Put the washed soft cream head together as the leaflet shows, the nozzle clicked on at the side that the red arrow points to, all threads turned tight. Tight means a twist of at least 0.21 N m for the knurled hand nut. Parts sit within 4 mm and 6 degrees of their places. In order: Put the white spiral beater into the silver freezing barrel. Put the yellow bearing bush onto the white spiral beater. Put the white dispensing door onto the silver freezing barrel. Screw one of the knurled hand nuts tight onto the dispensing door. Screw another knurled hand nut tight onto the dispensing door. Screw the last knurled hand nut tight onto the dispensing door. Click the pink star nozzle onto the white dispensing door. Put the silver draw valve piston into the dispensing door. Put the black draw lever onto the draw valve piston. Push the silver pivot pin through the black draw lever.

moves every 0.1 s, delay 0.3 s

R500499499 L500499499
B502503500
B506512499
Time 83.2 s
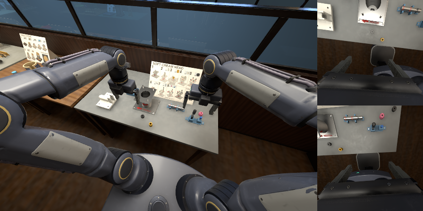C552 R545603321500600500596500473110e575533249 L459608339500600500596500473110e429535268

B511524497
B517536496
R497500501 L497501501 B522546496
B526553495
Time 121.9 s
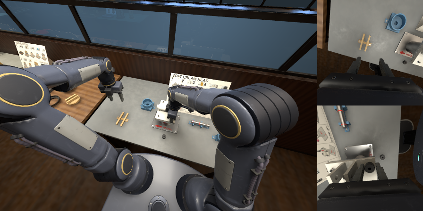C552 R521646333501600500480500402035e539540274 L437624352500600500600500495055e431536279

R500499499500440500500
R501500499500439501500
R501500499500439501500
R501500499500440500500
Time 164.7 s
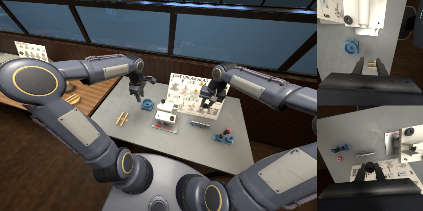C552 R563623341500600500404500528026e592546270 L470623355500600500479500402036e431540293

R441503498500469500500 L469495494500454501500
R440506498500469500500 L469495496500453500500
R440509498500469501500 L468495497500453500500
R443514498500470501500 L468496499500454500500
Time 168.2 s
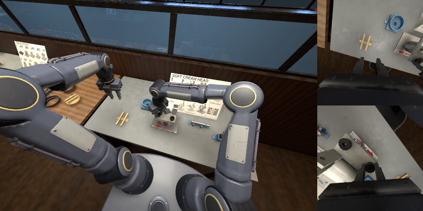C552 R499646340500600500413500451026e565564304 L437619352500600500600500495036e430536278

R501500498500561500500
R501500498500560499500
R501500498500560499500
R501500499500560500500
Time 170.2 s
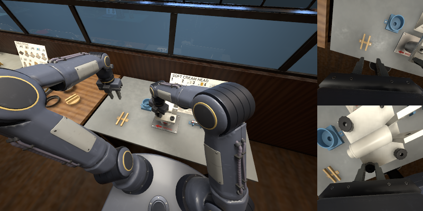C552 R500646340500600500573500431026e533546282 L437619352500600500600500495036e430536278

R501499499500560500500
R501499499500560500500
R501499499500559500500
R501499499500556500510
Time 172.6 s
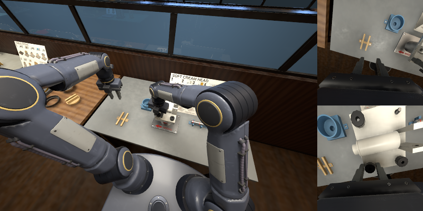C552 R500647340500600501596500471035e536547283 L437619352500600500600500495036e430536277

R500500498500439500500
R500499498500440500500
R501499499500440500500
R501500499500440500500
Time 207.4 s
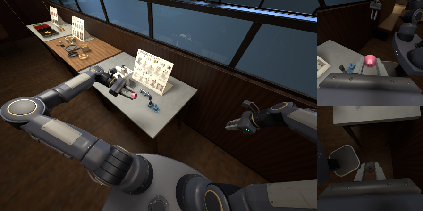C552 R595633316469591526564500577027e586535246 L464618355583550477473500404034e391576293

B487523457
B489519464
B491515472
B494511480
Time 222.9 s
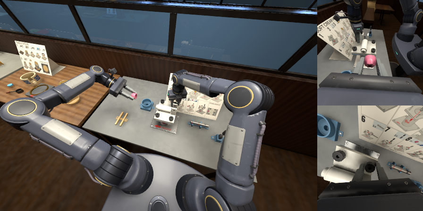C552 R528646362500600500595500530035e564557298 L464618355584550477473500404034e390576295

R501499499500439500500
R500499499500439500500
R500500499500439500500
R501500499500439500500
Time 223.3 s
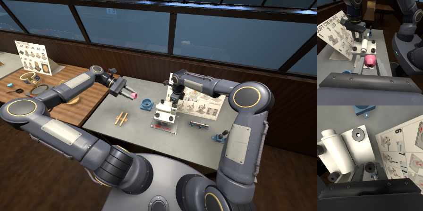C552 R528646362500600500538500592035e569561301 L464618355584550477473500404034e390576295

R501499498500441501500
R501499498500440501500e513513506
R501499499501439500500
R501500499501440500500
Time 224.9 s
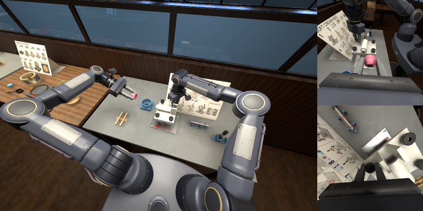C552 R528647362500600500422500438028e584578308 L464618355584550477473500404034e390576295

R501499499500549500500
R501499499500559500500e495491497
R501499499500560500500
R501499499500560500500
R501499499500560500500
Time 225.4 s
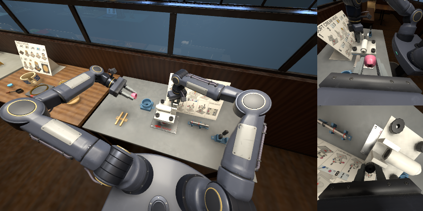C552 R528647362500600500401500489028e582575307 L464618355584550477473500404034e390576295

R501499499500561500500e493491497
R501499499500560500500
R501499499500560500500
R501499498500560499500
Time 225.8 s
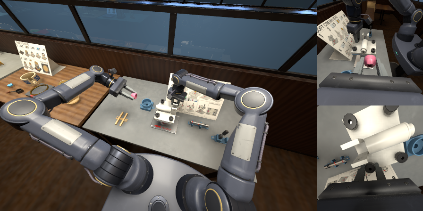C552 R528647362500600500421500561028e580572305 L464618355584550477473500404034e390576295

R501499498500560499500
R502499498500560499500e491492497
R502499498500560499500
R502499498500561500500
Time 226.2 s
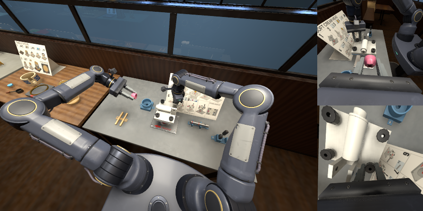C552 R528647362500600500497500600028e576567304 L464618355584550477473500404034e390576295

R502499498500560500500
R501499498500560499500
R501499498500560500500
R501499498500560500500
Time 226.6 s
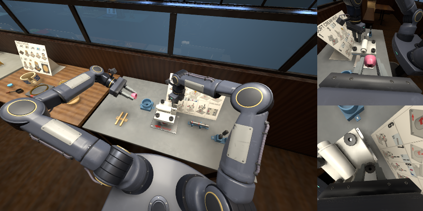C552 R528647362499600500575500566028e572563302 L464618355584550477473500404034e390576295

R501499498499561500500
R501499498499561500500e487495497
R501499498500559500500
R501499498500560500500
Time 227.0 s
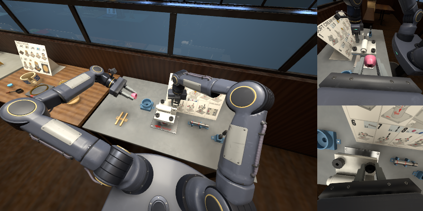C552 R528647362500600500599500484028e566559299 L464618355584550477473500404034e390576295

R501499498500561500500
R501499498500561500500
R501499498500559500500
R501499498500561500500e485498497
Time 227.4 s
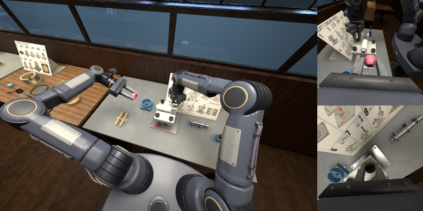C552 R528647362500600500551500414028e560556298 L464618355584550477473500404034e390576295

R501499498500561500500
R501499498500561500500
R501499498499559500500
R501500498499555500510e471500496
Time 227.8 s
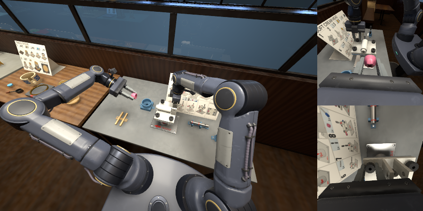C552 R528647362500600500466500406028e553554295 L464617355584550477473500404034e390576295

R501499499500536500507
R501499499500514499500
hold
R501499499500500500500
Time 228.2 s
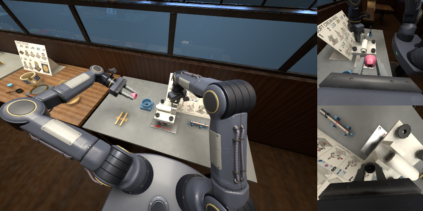C552 R528647362500600500408500460028e545553293 L464617355584550477473500404034e390576295

hold
R500499499500496500500e496501501
R500499499500476500500e496501501
R501500498500454500500
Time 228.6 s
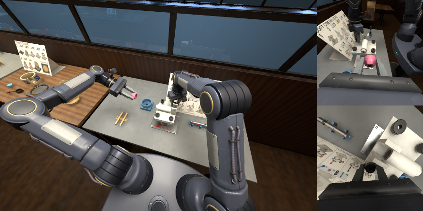C552 R528647362500600500406500465035e542553293 L464618355584550477473500404034e390576295

R501500498500442500500
R501499499500441500500
R500499499500440500500
R501499499500440500500
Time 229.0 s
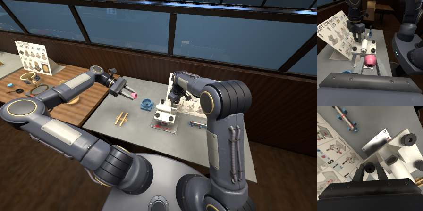C552 R528647362500600500431500428035e542553293 L464618355584550477473500404034e390576295

R501499499500441501500
R501499499500441501500
R500499499500440500500
R500499498500440500500
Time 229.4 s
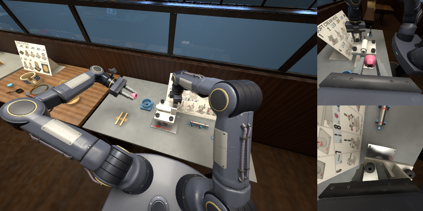C552 R528647362501600500510500401035e550553295 L464618355584550477473500404034e390576295

R501500498500440500500
R501500499500440500500
R500499499500442500500
R500499499500440500500
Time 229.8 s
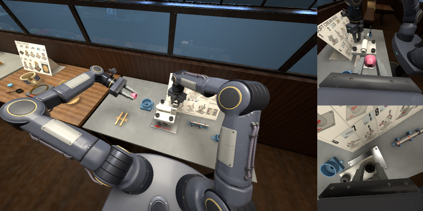C552 R528647362500600500583500444035e557555297 L464618355584550477473500404034e390576295

R501500498500441500500
R501500499500440500500
R501499499500440500500e516511506
R500499499500441500500
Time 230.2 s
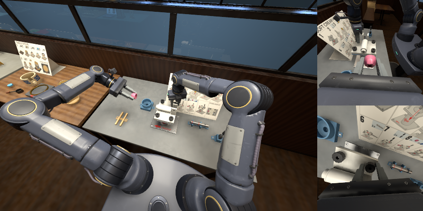C552 R528647362500600500596500527035e563557298 L464618355584550477473500404034e390576295

R501499499500441500500
R501499498500442500500
R501500499500441500500
R500500499500440500500
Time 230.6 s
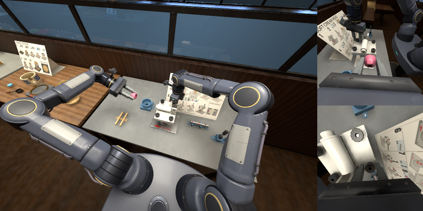C552 R528647362500600500541500591035e569561301 L464617355584550477473500404034e390576295

R500499499500440500500
R501499499500440500500
R501500499500441500500
R501500499500441501500e512514506
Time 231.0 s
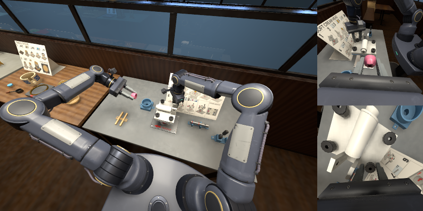C552 R528647362500600500457500590035e574565303 L464617355584550477473500404034e390576295

R500499498500440501500
R501499498500440500500e512517507
R500499498500441500500
R501500499500444500481
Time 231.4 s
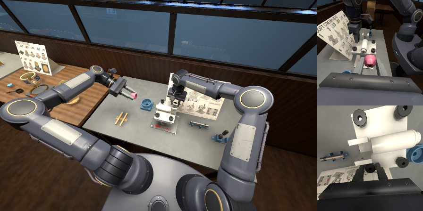C552 R528647362500600500403500525035e578569305 L464618355584550477473500404034e390576295

R500500499500464500500
R501500499500487500500
hold
hold
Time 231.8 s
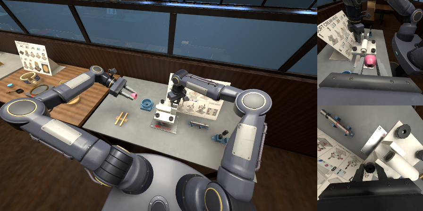C552 R528647362500600500417500445035e582576307 L464618355584550477473500404034e390576295

hold
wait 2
R500499499501524500500
R500499499501548500500e496493497
R500499499501559500500
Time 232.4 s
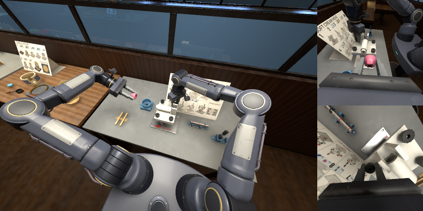C552 R528647362501600499418500443028e582576307 L464618355584550477473500404034e390576295

R501499499500560500500
R501499499501559500500
R501499499501560500500
R501499499500559500500
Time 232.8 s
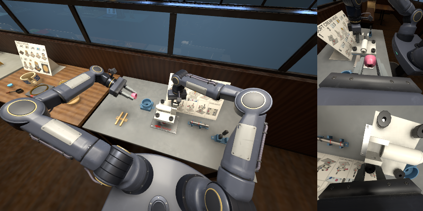C552 R528647362500600499401500516028e580572306 L464618355584550477473500404034e390576295

R501499499500560500500e492492497
R502499499500561500500
R502499499500559500500
R502499498500559499500
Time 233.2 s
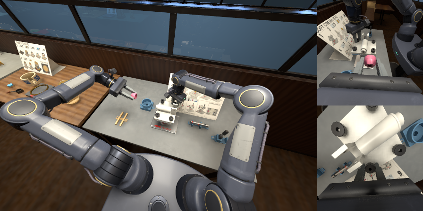C552 R528647362500600500440500580028e577568304 L464618355584550477473500404034e390576295

R502499498500560499500
R502499498500560500500
R502499498500560500500
R502499498500559499500e488494497
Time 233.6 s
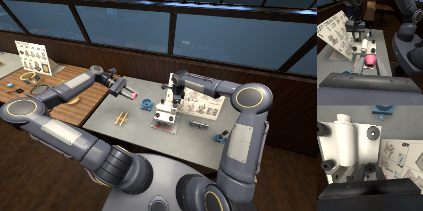C552 R528647362500600500522500597028e573564302 L464618355584550477473500404034e390576295

R502499498499560500500
R502499497499560500500
R501499497499559500500
R501499497500559500500
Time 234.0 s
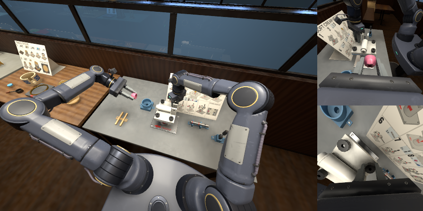C552 R528647362500600501589500545028e568560300 L464618355584550477473500404034e390576295

R501499497500560500500
R501499497499560500500
R501499497499559500500
R501498498499559500500
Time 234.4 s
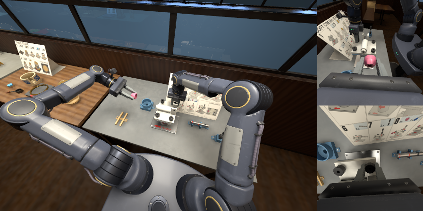C552 R528647362500600501592500461028e562557298 L464617355584550477473500404034e390576295

R501498498499559500500
R500498498500560500500e484497497
R500498498500560500500
R500498498500559500500
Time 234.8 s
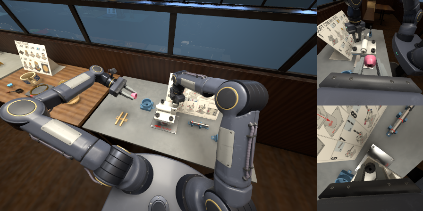C552 R528647362500600500530500405028e555554296 L464617355584550477473500404034e390576295

R500498498500560500500
R501498499499561500500
R501499499499557500500e475502497
R501498499500537500500
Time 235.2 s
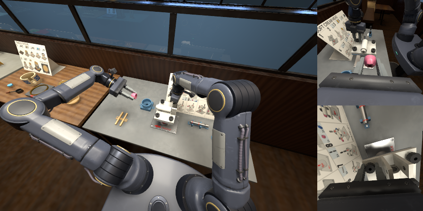C552 R528647362500600500447500415028e548553294 L464618355584550477473500404034e390576295

hold
R501499499500503500500
hold
hold
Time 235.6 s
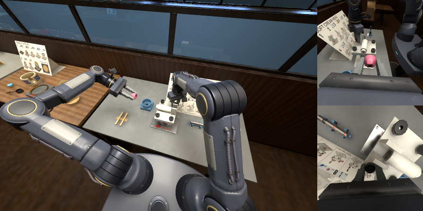C552 R528647362500600500407500464028e539553293 L464618355584550477473500404034e390576295

R501499499500500500510
R501499499500500500508
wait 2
R501497498500500500510
R501484498500499500500e493498495
R502472500500496500500e493496492
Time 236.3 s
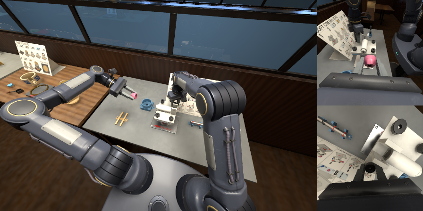C552 R528647362500600500406500465036e539553293 L464618355584550477473500404034e390576295

R509472506499481499500
R521482511497466498500
R530489511496456498500
R533492508497453497500
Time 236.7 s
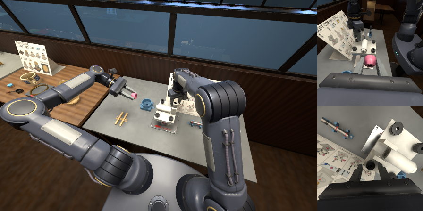C552 R528641362500600500407500462046e537552290 L464618355584550477473500404034e390576295

R534494501498452497500
R536496495499450496500
R535500488499451496500
R533503484500452496500
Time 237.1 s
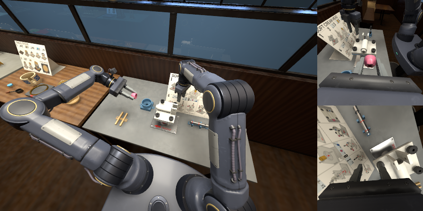C552 R539635367504600497443500418046e545553294 L464617355584550477473500404034e390576295

R531506482500452496500
R528508481501451496500
R526511481502451496500
R526513480503451497500
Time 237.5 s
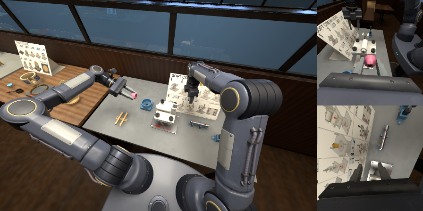C552 R553635363511599501511500401046e555549290 L464617355584550477473500404034e390576295

R524515481503452497500
R524517481503451498500
R521518482504451499500
R521519482504451499500
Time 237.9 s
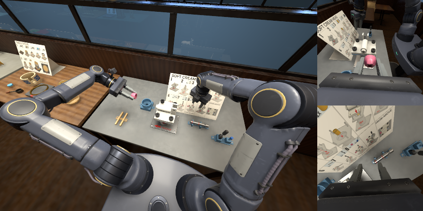C552 R564640356512598513573500432046e567543281 L464617355584550477473500404034e390576295

R520521482504450500500
R518523484504451501500
R517525485504452502500
R516527485504451502500
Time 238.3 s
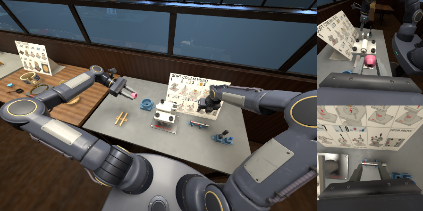C552 R574648349501597523600500498046e583543274 L464617355584550477473500404034e390576295

R514529487504451503500
R512529489503453503500
R508527491502461503500
R503522494501473502500
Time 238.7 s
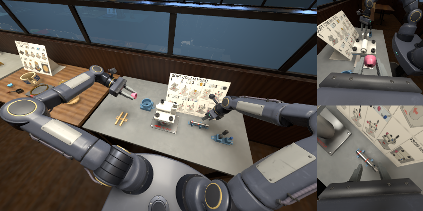C552 R581660342479596521572500570046e605555271 L464617355584550477473500404034e390576295

R500513497501485501500
hold
R500500499
hold
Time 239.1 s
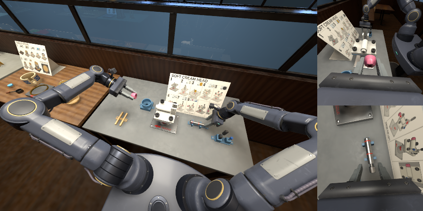C552 R584670340468594511532500595046e614566273 L464617355584550477473500404034e390576295

hold
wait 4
R500512502
R500524503
R500528502
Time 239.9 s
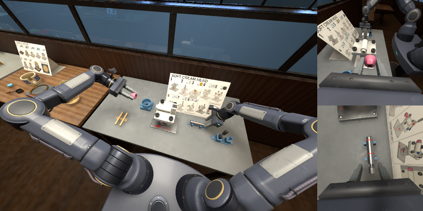C552 R584671340467594510527500596046e615567274 L464617355584550477473500404034e390576295

R500522500
R500513499
hold
hold
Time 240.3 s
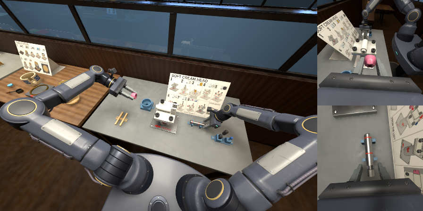C552 R584679341467594509527500596046e616572278 L464617355584550477473500404034e390576295

R500499499500500500467
hold
hold
hold
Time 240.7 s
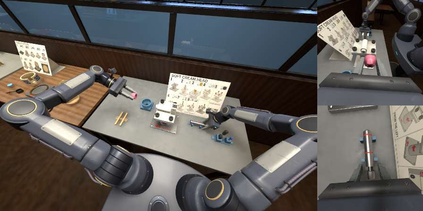C552 R584683341467594510527500596046e616574279 L464617355584550477473500404034e390576295

hold
hold
R500497499
R500486499
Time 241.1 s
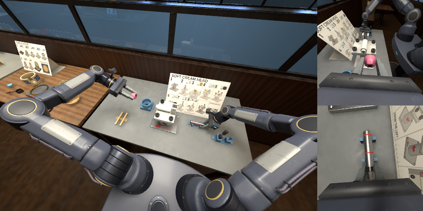C552 R584683341467594509527500596023e616574279 L464617355584550477473500404034e390576295

R499472500
R495461499
R489455498e493478484
R481455496
R474456495
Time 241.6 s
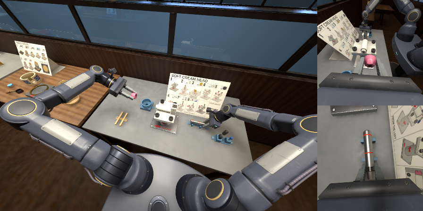C552 R584678341468594509527500596023e615571277 L464617355584550477473500404034e390576295

R468461495
R464464495
R464470495500499501500
R465475497
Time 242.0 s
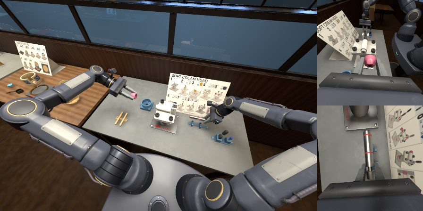C552 R577660340468594509528500596023e611560271 L464617355584550477473500404034e390576295

R469484501
R474493503
R485498503
hold
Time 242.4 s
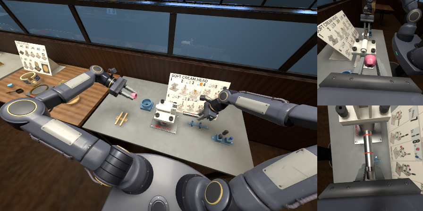C552 R562647338468594509527500596023e604553268 L464617355584550477473500404034e390576295

R501498499
hold
hold
hold
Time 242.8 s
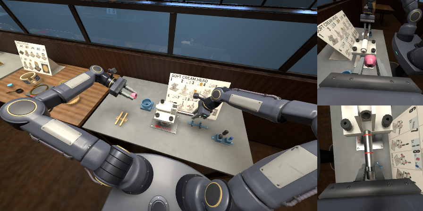C552 R554646339468594509527500596023e601552271 L464617355584550477473500404034e390576295

R490499502
R480499505501500501500
R476498507
R479498506
